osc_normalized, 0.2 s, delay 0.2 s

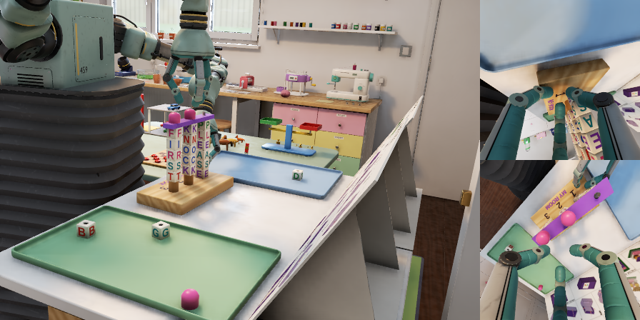R 424 -158 253, 0 0 -100, 100 8 0, 36, tips 0 -26 146, 23 13 147, -22 13 146. L 397 4 54, 11 -60 -79, 98 18 0, 23, tips 0 19 147, 17 -11 147, -16 -9 147. Base. Camera 701 -1089 395, -16 95 -28, 98 18 5

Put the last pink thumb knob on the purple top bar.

[0.086, -0.269, -0.039, -0.001, -0.001, 0.036, 0.48, 0.000, 0.000, 0.000, 0.000, 0.000, 0.000, 0.000, 0.000, 0.000, 0.000, 0.000, 0.000, 0.000, 0.000, 0.000, 0.62, 0.000, 0.000, 0.000, 0.000, 0.000, 0.000, 0.000, 0.000, 0.000, 0.000, 0.000, 0.000]
